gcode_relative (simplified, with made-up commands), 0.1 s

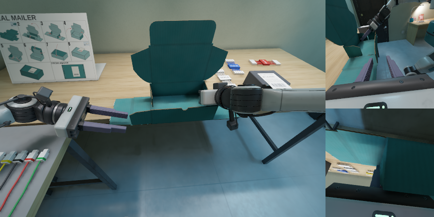R 585 -168 801, 80 9 -60, -11 99 0, 2. L 412 139 820, 11 -93 -34, -99 -11 0, 50. Base. Head 1 46. Camera 149 2 1158, 70 1 -72, 2 -100 0

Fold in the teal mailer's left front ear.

T1 G91 G1 X0.0 Y0.0 Z0.0 A0.0 B0.0 C0.0 S0.1
T2 G91 G1 X9.7 Y-9.5 Z0.4
